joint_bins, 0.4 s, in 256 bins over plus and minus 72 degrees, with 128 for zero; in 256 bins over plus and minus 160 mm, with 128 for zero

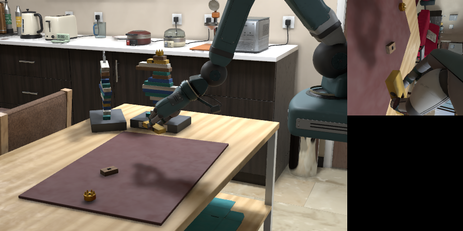R joints -27 28 133 -35 -57, 527 215 119, 64 -24 -73, 35 94 0, 12, tips 15 28 124, 15 65 125, 7 45 63. Torso joints 638. Base. Camera -113 1377 526, 43 -86 -27, -90 -44 -1

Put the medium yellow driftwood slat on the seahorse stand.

140 127 104 152 128 0 128 128 128 128 128 128 128 128 128 128 128 128 128
